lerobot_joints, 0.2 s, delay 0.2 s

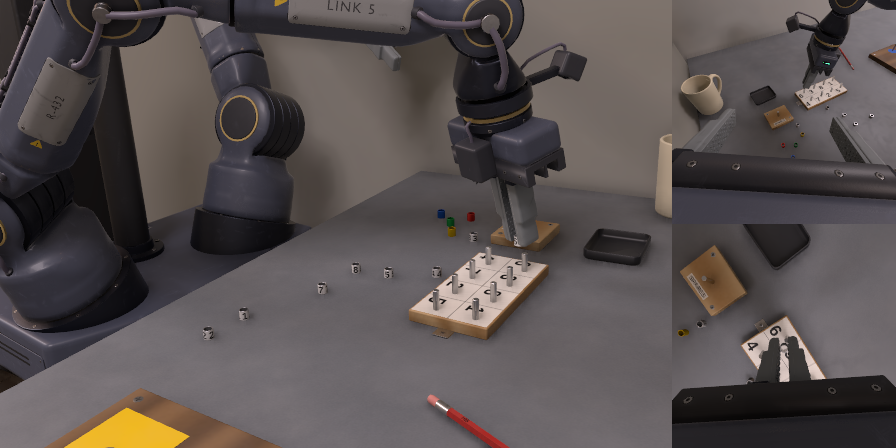R joints -21 53 19 62 -26 67 154, 560 82 58, 10 23 -97, 92 -39 0, 9. L joints 12 -35 -1 131 34 36 107, 358 240 215, 81 -34 -47, -43 -90 -10, 110. Torso joints 410. Camera 858 -541 318, -62 71 -34, 76 64 -6
{"right_j1.pos": -20.6, "right_j2.pos": 52.8, "right_j3.pos": 19.1, "right_j4.pos": 62.2, "right_j5.pos": -25.6, "right_j6.pos": 67.4, "right_j7.pos": 154.2, "right_grip.pos": 8, "left_j1.pos": 11.8, "left_j2.pos": -34.6, "left_j3.pos": -1.5, "left_j4.pos": 130.5, "left_j5.pos": 33.9, "left_j6.pos": 35.6, "left_j7.pos": 107.5, "left_grip.pos": 100, "t1.pos": 409.9}

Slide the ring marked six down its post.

{"right_j1.pos": -20.9, "right_j2.pos": 53.9, "right_j3.pos": 18.9, "right_j4.pos": 61.2, "right_j5.pos": -25.8, "right_j6.pos": 66.8, "right_j7.pos": 153.8, "right_grip.pos": 5, "left_j1.pos": 11.7, "left_j2.pos": -34.6, "left_j3.pos": -1.6, "left_j4.pos": 130.5, "left_j5.pos": 33.9, "left_j6.pos": 35.6, "left_j7.pos": 107.4, "left_grip.pos": 100, "t1.pos": 409.9}
